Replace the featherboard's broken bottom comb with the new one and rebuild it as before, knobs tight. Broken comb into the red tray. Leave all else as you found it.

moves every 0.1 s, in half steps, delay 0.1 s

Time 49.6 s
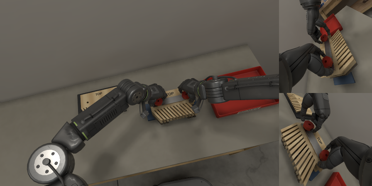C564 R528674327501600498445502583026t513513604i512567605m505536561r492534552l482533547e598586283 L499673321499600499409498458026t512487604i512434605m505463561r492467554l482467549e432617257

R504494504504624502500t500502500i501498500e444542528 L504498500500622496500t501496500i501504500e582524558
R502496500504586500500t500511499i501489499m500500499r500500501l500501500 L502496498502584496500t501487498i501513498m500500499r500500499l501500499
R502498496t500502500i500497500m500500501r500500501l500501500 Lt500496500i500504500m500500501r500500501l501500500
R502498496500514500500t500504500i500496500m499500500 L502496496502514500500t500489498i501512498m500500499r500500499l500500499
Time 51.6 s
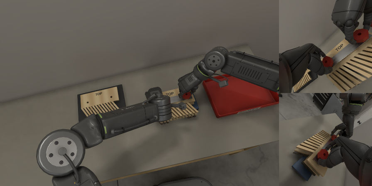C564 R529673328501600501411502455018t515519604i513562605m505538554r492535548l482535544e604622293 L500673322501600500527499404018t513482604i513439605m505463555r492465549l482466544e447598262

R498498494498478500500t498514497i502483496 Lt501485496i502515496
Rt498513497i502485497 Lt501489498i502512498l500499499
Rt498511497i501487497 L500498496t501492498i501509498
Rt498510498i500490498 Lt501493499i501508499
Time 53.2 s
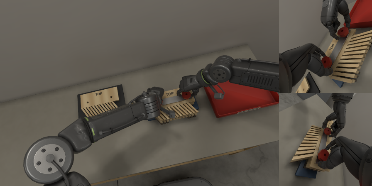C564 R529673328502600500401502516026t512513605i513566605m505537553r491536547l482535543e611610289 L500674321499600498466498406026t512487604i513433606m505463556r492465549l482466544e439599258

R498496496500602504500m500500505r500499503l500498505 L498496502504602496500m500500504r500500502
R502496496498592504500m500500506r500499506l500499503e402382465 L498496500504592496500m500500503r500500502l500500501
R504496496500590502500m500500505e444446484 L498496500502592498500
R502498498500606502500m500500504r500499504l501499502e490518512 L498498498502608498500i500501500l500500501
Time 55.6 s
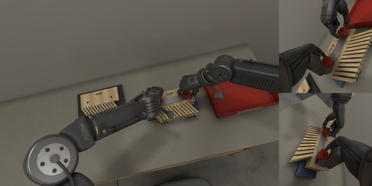C564 R529673328502600500400502500019t514518604i513562605m505537555r492535550l482534545e613615289 L500673321499600499481498402019t512481604i513437605m506463555r491465549l482466545e443591257

R500498494498364504500t499518496i502481495m500500499r500500499e392532531 L500496500504364500500t502483496i502522495e578512548
R500498494498400504500t499520495i502478494m500500498r500500498l500501499 L500496498502400502500t502476492i503526491m500500498r500499499l500500499
R500498494498442502500t500512497i502487497m500500499r500500499l500500499e438494512 Lt501484496i501515496m500500499
R498498494500478500500t500502500i501498500m500500501r500500501l500499500 Lt501497500i501501500r500501500l500499500
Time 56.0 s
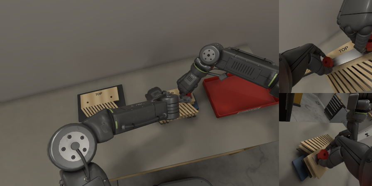C564 R529673328499600500422500438018t513519604i512561605m505537555r492535549l482535545e600622294 L500673322500600500546500411018t512482604i512440605m506463556r492465549l482466545e451595264

R498498494500512498500t501500500i501500500l500499501 L500498496500512500500t501500500i501499500m500500501r500501501l500500501
R500498494500560498500t501499500i500501500l500500501 L502498496500560500500t501501500i501498500e458502482
R502498494500602498500t501499500i501502500 L504498496500604500500t500501500i500498500
R500498494500632500500t501499500i500503500e592450470 L502498496500632500500t499502500i500498500
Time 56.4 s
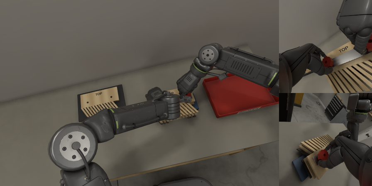C564 R529673328501600500416501446021t513516604i513562605m505537556r492535550l482534545e599620294 L500673322500600500537500407021t513484605i513437605m506463556r492466550l482466545e452595264

R498498494500640502500t501498500i500504500 L502498494500640498500t499504500i500497500e410534458
R496496496502634504500t501498500 L498498494500636498500i500497500
R496496496502626504500t500498500e492370466 L498498498502628498500i500499500m500500501r500500501
R496496496502610504500m500499503r500500502l501499502 L498496500504614496500m500500503r500500502l500500501e452560486
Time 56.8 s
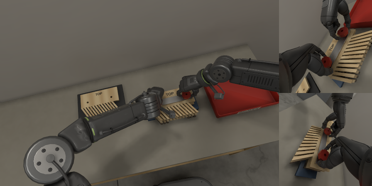C564 R529673328502600500401502516025t514514604i513566605m505537556r492535550l482534546e611610289 L500673321499600498466497406026t512487605i513434605m506463556r492466550l482466545e439598258

R498496496500596504500t499499500i500499500m500499504 L498496502504598496500m500500504r500501502
R502496496500584504500m500500504l501499502e400376463 L498496500504588496500r500501502l500500502
R504498496498582502500m500500503r500500502e434432478 L498496498502584496500m500500503r500501502
R502498498498598502500m500500502l500500501e480502506 L498498498500600498500r500500503l501501503
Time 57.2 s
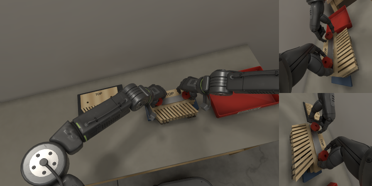C564 R528673327501600500422501563026t513513604i513566605m505537560r492535552l482533548e601587283 L500673321499600499423499437027t512487605i513434605m506463560r492466553l482466547e432607256

R502498502500620502500l500500502e502554530 L502498500500620498500
R502496506504638502500m500500501r500500501e490570540 L504500500500638498500l500500501
R504494506506640502500t500502500i500498500m500500501r500499502 L504498500500640496500t500497500i499503500m500500501l500500501e584548562
R504494500504608500500t500507499i500493499 L502498498500608496500t501492499i500507499m500501500
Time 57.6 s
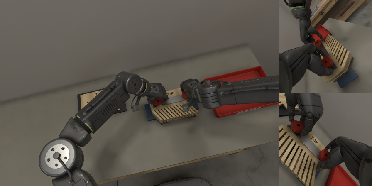C564 R529673328500600498473502596025t513513604i513566605m505536562r492535554l482533549e598590285 L499673322499600499400499494026t512487605i513434605m506463562r492466555l482467549e435619260

R502496496502568500500t500502500i500498500 L502496498502568496500t501498500i500502500m500500501
R500498494502530500500t500504500i500496500 Lt500498500i500502500
R500498496500500500500t501517496i501483496m500500498r500500499l500500499 L502496496502502500500t500486497i501514497m500500499r500500499l500500499
R502500498500454500500t503531490i504470489m500500497r500500497l500500498 L502498498500454502500t502472491i504528491m500500497r500500497l500500498
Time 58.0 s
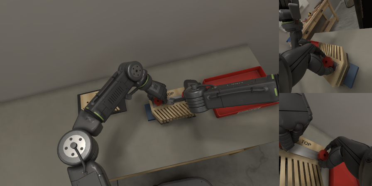C564 R529673328500600500511500599020t513517604i513562605m505536562r492534555l482533550e592593287 L500673322501600500405501532021t513484604i513438605m506463563r492466555l482467550e444623267

R502500498500408500500t503533487i505467486l501500498e584530500 L500500500500408502500t503465486i505533486e440474460
R504498498500376500500t502530489i505470488m500500497l501500498 L500498500500374502500t504470489i504529489m500500497l501500498
R504500498500362500500t502526492i505474492m500500497r500500498l501500498 L500498498500360500500t504472491i501527490m500500497r500500498l501499498
R504500498500364500500t501520494i502479494r500500498 L500498498502362498500t504477494i502523493r500500498e466408456
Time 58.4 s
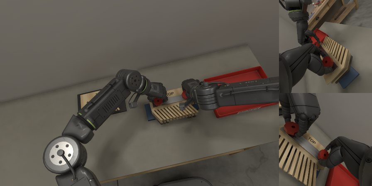C564 R529673328500600499466501594016t512520604i515561605m505537558r492534552l483533547e601596287 L500673322498600500401498487017t513482604i512440605m506463559r492466552l482467547e437620262

R500500500502374502500t503516496i499482495m500500497r500500498l500500498e558546498 L498498498502372496500t501483496i503517496m500500497r500500498l500500498
R498498500502382504500t504509498i497487497r500500498l500500498e552586508 L498498496502382496500t500489498i502510498r500500498l500500498e526382482
R500498502502388504500t503506499i500490498m500500498r500500498 L498498494502388496500t499492499i501508499m500500497r500500498e528422494
R500498502500388504500t501504499i500494499m500501498l500501499e520616518 L500500496500390498500t499496499i500505499l500500498e526460504
